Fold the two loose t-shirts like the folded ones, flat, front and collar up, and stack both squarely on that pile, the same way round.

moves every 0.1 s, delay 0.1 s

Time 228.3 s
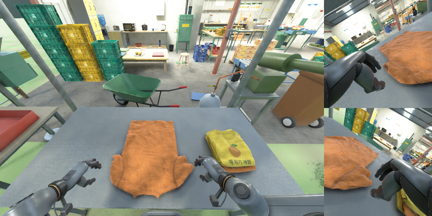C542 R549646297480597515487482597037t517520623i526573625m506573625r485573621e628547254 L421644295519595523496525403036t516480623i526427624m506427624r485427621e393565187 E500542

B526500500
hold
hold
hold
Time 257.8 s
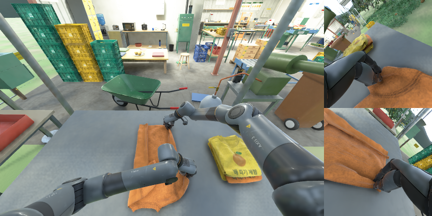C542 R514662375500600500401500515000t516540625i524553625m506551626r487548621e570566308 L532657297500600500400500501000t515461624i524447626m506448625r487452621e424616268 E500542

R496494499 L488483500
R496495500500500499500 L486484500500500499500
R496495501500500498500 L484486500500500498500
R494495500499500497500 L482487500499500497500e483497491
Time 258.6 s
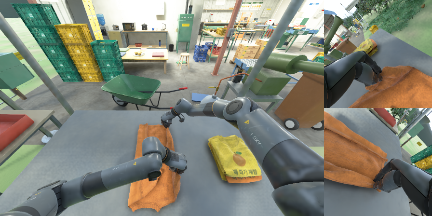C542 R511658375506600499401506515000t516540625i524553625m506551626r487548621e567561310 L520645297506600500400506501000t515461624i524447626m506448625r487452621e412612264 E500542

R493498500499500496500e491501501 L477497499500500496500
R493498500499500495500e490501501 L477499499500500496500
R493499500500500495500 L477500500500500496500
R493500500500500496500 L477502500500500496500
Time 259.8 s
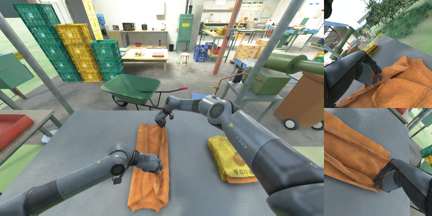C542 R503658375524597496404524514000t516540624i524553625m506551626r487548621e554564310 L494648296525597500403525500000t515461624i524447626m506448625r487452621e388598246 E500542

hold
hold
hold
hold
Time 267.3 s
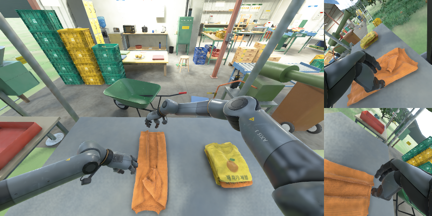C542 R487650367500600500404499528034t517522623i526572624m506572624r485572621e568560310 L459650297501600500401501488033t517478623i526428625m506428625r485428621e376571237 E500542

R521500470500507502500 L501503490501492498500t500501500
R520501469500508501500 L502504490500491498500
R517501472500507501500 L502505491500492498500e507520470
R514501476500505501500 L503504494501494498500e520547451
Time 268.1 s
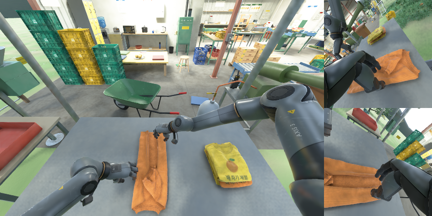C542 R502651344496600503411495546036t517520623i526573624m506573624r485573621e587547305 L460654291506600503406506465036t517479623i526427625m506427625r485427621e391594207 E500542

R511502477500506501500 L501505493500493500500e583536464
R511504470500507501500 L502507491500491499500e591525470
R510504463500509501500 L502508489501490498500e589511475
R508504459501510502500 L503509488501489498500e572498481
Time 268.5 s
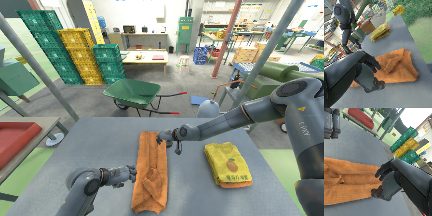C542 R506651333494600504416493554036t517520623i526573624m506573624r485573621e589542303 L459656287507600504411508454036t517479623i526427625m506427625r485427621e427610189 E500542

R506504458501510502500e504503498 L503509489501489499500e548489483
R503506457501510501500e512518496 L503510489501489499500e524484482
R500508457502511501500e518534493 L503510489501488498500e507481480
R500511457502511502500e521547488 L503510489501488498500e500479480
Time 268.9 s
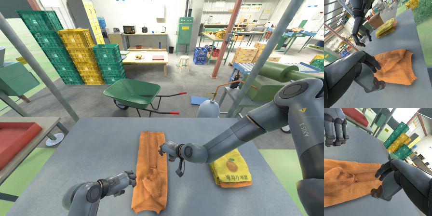C542 R509654314493600506426490567036t517520623i526573624m506573624r485573621e592543302 L461661282509599507421511440036t517479623i526427625m506427625r485427621e449607181 E500542

R500513457502511502500e521556483 L504511488502489499500e499479481
R501515458502511502500e519561477 L506512488502489499500e500479483
R501517460502510502500e515561471 L506512489502489499500e500481485
R501518463503510502500e507555472 L506512490502490499500e500483488
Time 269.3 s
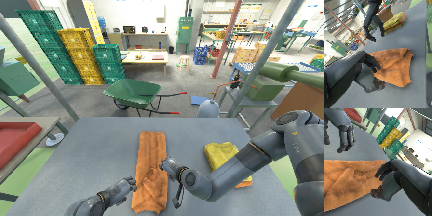C542 R509659296492599510438487578036t517520623i526573624m506573624r485573621e601566294 L462666277510599510433514427036t517479623i526427625m506427625r485427621e449598172 E500542

R500518466502510501500 L506513490502490498500e500485490
R497518469502508501500 L506513491502490498500e501487491
R494519473502507501500 L505513491502491499500e500489493
R491520477501506501500 L506512491502492499500e495490494
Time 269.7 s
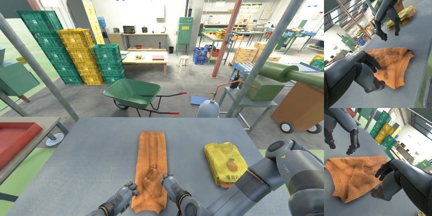C542 R508667281491598515450483585036t517520623i526573624m506573624r485573621e601587285 L465671273510598515446518418036t517479623i526427625m506427625r485427621e450591168 E500542

R488520480501505501500 L506512492501492499500e489493496
R485519482501504501500 L505511493501492499500e487495497
R486516486501503501500 L504508495501494499500e490497498
R492509493 L503504497e495499499
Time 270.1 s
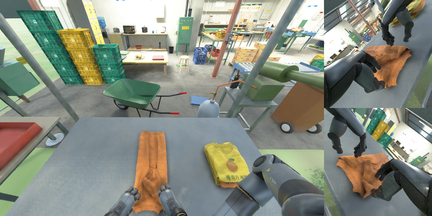C542 R503675271491598518458480588036t517520623i526573624m506573624r485573621e593601279 L467676270509598518457520412036t517479623i526427625m506427625r485427621e446588166 E500542

Le498500500
hold
hold
hold
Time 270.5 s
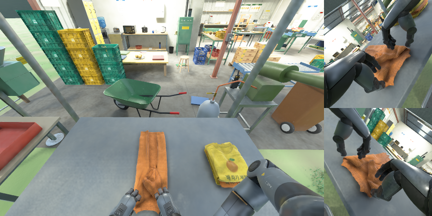C542 R501677269491598519459479589036t517520623i526573624m506573624r485573621e591604278 L468677269509598518459520411036t517479623i526427625m506427625r485427621e445588166 E500542

R500505500 L499505500
R500510500 L499510500
R501514500 L500513499
R501515500 L500513499
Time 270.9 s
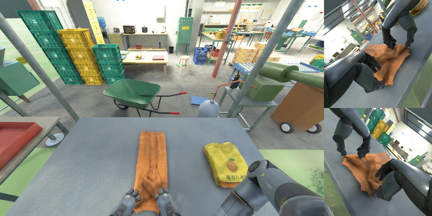C542 R502680270491598519459479589036t517520623i526573624m506573624r485573621e590604277 L468680269509598518459520411036t517479623i526427625m506427625r485427621e444589166 E500542

R501515500 L500513500
R500512500 L500510500
R500507500 L500506500
hold
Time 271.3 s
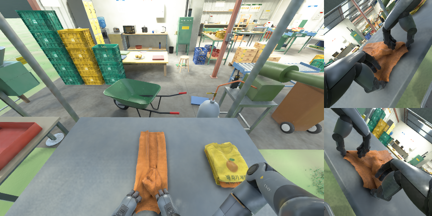C542 R502686270491598519459479589036t516521623i526573624m506573624r485573621e589606276 L468685269509598518459520411036t517479623i526427625m506427625r485427621e443591168 E500542

Rt501499501
hold
Rt501501501i500498500m500497500r500497500 Lt500498501i500502500m500503500r500503500
R500502502t500504500i500496500m500495500r500495500 L500501502t500496500i500505500m500505500r500505500
R500501504r500495500 L500501503m500505500
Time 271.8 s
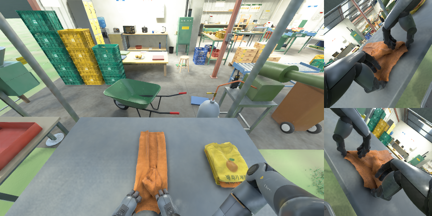C542 R502686270491598518459480589034t516522623i526573624m506572624r485573621e589606276 L468685269509598518459520411035t517479623i526427625m506427625r485427621e443592168 E500542

R500501505t500504500i500496500m500495500r500495500 L500501504t500495500i500505500m500505500r500505500
R500500504t500503500i500496500m500495500r500495500 L500500503t500496500i500505500m500505500r500505500
R500500503t500503500i500496500m500495500r500495500 L500500503i500505500m500505500r500505500
R500500503t500503500i500496500m500495500r500495500 L500500503t500496500i500505500m500505500r500505500
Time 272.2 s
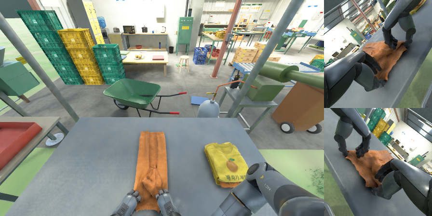C542 R502686271491598518459480589025t517526623i525568624m506566625r486566621e590606276 L468685270509598518459520411024t517474624i525433625m506434625r486433621e444592168 E500542

R500500503t500503500i500496500m500495500r500495500 L500500502t500496500i500505500m500505500r500505500
R500500503t500503500i500496500m500495500r500495500 L500500502t500496500i500505500m500506500r500505500
R500500503t500504500i500496500m500495500r500494500 L500500503t500496500i500505500m500506500r500505500
R500500502t500504500i500496500m500495500r500494500 L500500503t500496500i500505500m500506500r500505500
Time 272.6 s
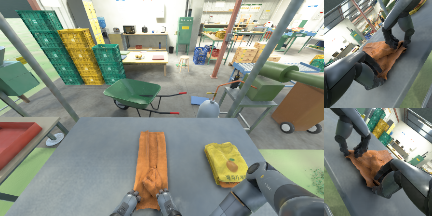C542 R502686272491598518459479589015t517529623i525562624m506559625r486560621e590605277 L468685271509598518459520411013t517470624i525440625m506441625r486440621e444593169 E500542

R500500502t500504500i500496500m500495500r501494500 L500501502t500495500i499505500m500506500r500505500
Rt500504500i500496500m500495500r501494500 L499501501t500495500i499506500m500506500r500505500
Rt500504500i500495500m500494500r501494500 Lt500495500i499506500m500506499r500505500
R500501500t500505500i500495500m500494500r501494499 L500500500t499494500i499506499m500507499r500505500
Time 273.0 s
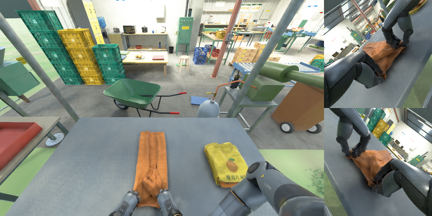C542 R502686273491598519459479589007t517533623i525558625m506554625r487553621e590605277 L468685272509598518459520411004t517466624i524445625m506446626r487445621e444594170 E500542

Rt500505500i500495500m500494499 Lt499493500i499507499r500505500
Rt500505500i500495500 Lt500492499r500504500
Rt500506500i499494500 Lt502481494i499511496m500507496
Rt500502500i499493499 Lt504466484i498520491m500513493
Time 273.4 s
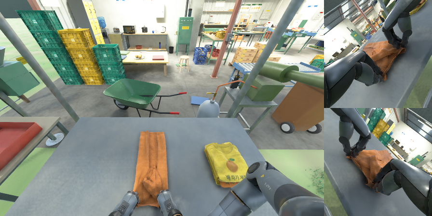C542 R502686273491598519459479589000t517536624i524554626m506551626r487548621e590605277 L468685272509598518459520411000t517465625i524449625m506449627r487451621e444594170 E500542

Rt502518494i499489496m500493497 Lt507455475i498526486m500516491
Rt504533485i498481491m500488494
Rt506544475i498475487m500484491 Lt507457476
Rt506543476
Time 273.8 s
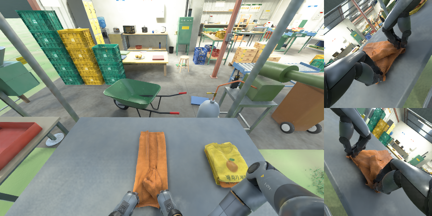C542 R502686273491598519459479589000t517537624i524552625m506551626r487547621e590605277 L468685272509598518459520411000t516462624i524449625m506450626r487452621e444594170 E500542

R500499501 L499500501
R500494504e500495506 L499495504
R500489508499500500500 L500489508499500500500e498501501
R500485512498500500500 L500485511498499500500e496502502
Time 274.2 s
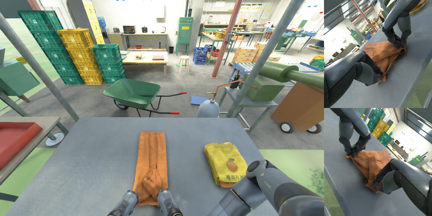C542 R502684275491598518459480589000t516539624i524552625m506551626r487547621e590603279 L468683274509598518459520411000t516462624i524450625m506450626r487452621e444594170 E500542

R499484513498500500500 L500484512e495503502
R499484514498500500500 L500484513498500500500
R500484515498499500500 L500483515498500500500
R500484518497499500500 L499484518497500500500e498510508
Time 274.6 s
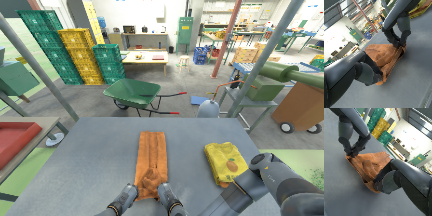C542 R502677280491598515458483589000t516539624i524552625m506551626r487547621e592599281 L468677278509598515459517410000t516462624i524450625m506450626r487452621e443595171 E500542

R499485520497500500500 L499485519496500500500e492514512
R499485522496500500500 L499485521496499500500e494517514
R499485523496500500500 L499485522496499500500
R500485523496500500500 L499484524496500500500e492520521
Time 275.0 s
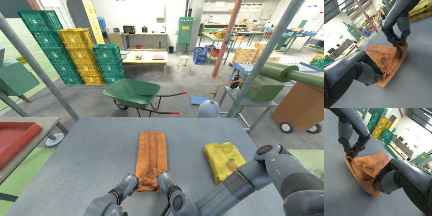C542 R501671288491599509458488590000t516539624i524552625m506551626r487547621e596592286 L468670287509599509460512409000t516462624i524450625m506450626r487452621e441601175 E500542

R500485524496499500500 L500485525496500500500e485521526
R499484525495499500500 L499485526495499500500e487522528
R499484526494500499500 L498485526495499500500e494523530
R499484527494499499500 L499484526495500500500e498522533
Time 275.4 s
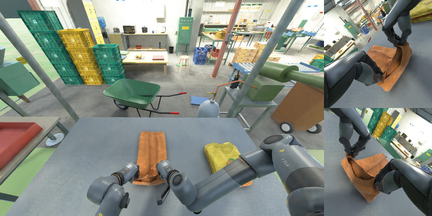C542 R501664299491600502457494590000t516539624i524552625m506551626r487547621e598583290 L467663298509600502461506408000t516462624i524450625m506450626r487452621e437611186 E500542

R499485527495499500500 L500484527495500500500
R499486528495500500500e500476510 L499486528494499500500
R500487529495500500500e498476510 L499488528494499500500e491517542
R499488530495499500500e497477509 L499488530495500500500e489514543
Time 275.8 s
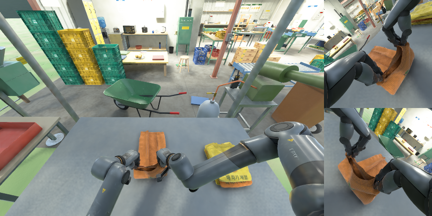C542 R501658311491599494457502590000t516539624i524552625m506551626r487547621e598573294 L467657309509599494461498408000t516462624i524450625m506450626r487452621e436620202 E500542

R499489528496499500500 L498489528496500500500
R499493518498500500500 L499494517
L500498505
R500499499500500500500 L501499499
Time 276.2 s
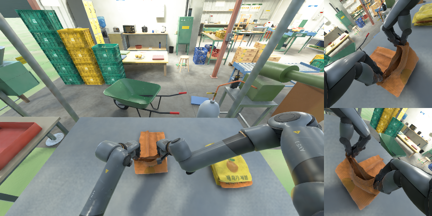C542 R500654320491599489456506590000t516539624i524552625m506551626r487547621e597565297 L467653318509599489461493408000t516462624i524450625m506450626r487452621e433625217 E500542

hold
hold
R500500500
hold
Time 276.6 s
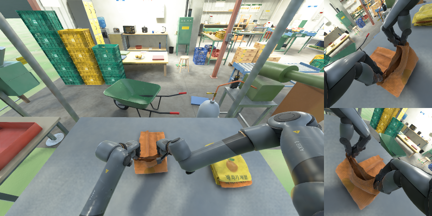C542 R500654320491599489456506590000t516539624i524552625m506551626r487547621e597565297 L467653318509599489461494408000t516462624i524450625m506450626r487452621e433625217 E500542

hold
R500499502 L500499501499500500500
R500497513498500500500 L499497513498499500500
R499495526496499500500 L499495526497499500500
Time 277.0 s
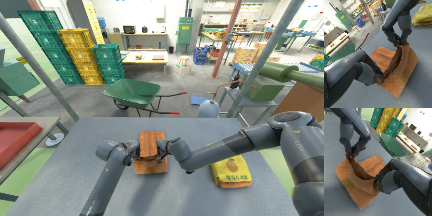C542 R500654321491599488456507590000t516539624i524552625m506551626r487547621e597565298 L467653319509599488461493408000t516462624i524450625m506450626r487452621e433625218 E500542

R499497533496499499500 L498497533496500500500e496504540
R499500533496500499500 L499500533496500499500e486499541
R499503531496500500500 L498503532497499499500e488497537
R499505530497499500500 L498505530497499500500
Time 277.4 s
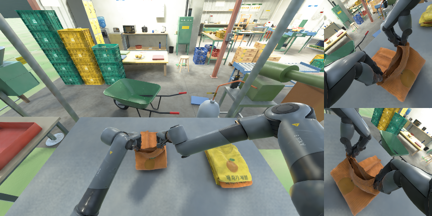C542 R500653334492598482456513589000t516539624i524552625m506551626r487547621e593559300 L466652332510598483462487408000t516461624i524450625m506450626r487452621e431626233 E500542

R500507530498499500500e482494510 L499507529497499500500
R500508530498500500500 L500508529498499500500
R499510529498500500500 L499510529498499500500
R499511527498499500500 L499511527498500500500
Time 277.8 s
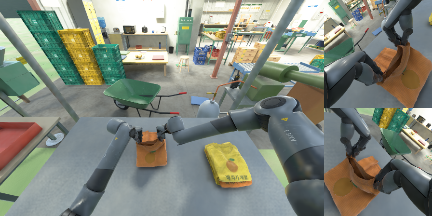C542 R500656348492597478455516588000t516539624i524552625m506551626r487547621e586557305 L466656345510597478463483409000t516461624i524450625m506450626r487452621e430625248 E500542

R499512525498499500500 L498512525499500500500
R500514523498500499500 L498514523499499500500
R500515523498500499500 L499515522499499500500
R499516522498500500500e473503506 L499516521498500500500
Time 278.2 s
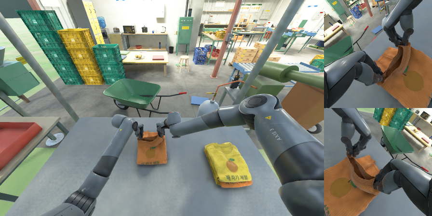C542 R499662359493596474454520587000t516540624i524552625m506551626r487547621e577558308 L465661356511596475464480409000t516461624i524450625m506450626r487452621e432622259 E500542

R499516521498500500500e473507505 L499517520
R500516520e478512502 L499516519499499500500
R500516518499500500500 L499516517
R500516516 L500515516
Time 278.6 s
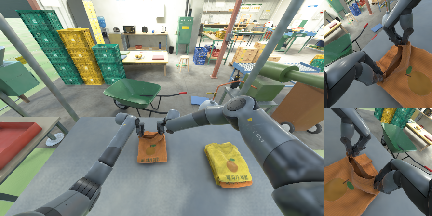C542 R499669367492596472454522586000t516540623i524552625m506551626r487547621e566561310 L465668365511595472464478409000t516461624i524450625m506450626r487452621e434618268 E500542

R500515515 L500515514499500500500
R500514513500499499500 L500513512
R500509508 L500508507
R500503502500500500500
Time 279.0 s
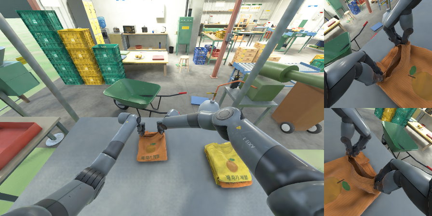C542 R499676373493595471453523585000t516540623i524552625m506551626r487547621e559571308 L465675371511595471464477410000t516461624i524450625m506450626r487452621e436615275 E500542

L499500499
hold
hold
hold
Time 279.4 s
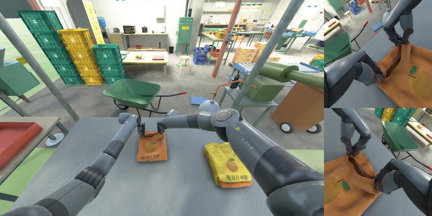C542 R499676374493595471453523586000t516540623i524552625m506551626r487547621e558573308 L465675371511595471464477410000t516461624i524450625m506450626r487452621e436615276 E500542

R500500501
hold
hold
hold
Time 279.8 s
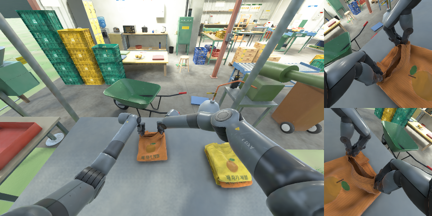C542 R499676374493595471453523586000t516540623i524552625m506551626r487547621e558572308 L465675371511595471464477410000t516461624i524450625m506450626r487452621e436615276 E500542

R500503502 L500503502
R500507504 L500507504
R500509504 L500509505
R500509503499500500500 L500508505e499494507
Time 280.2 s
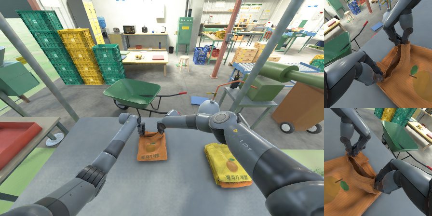C542 R499678375493595471453523586000t516540623i524552625m506551626r487547621e557575307 L465677372511595471464477410000t516461624i524450625m506450626r487452621e437614277 E500542

R501505502 L500505503e498496505
L499501501500499500500
hold
hold
